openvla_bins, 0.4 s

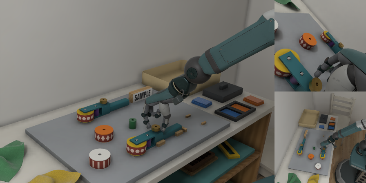R 57 106 1029, -4 92 40, -80 -26 54, 16, tips 8 25 124, 23 68 125, 6 45 69. Camera 1400, 4 -92 -40

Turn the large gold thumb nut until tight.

128 128 128 128 128 128 0 132 139 127 126 117 126 128 128 128
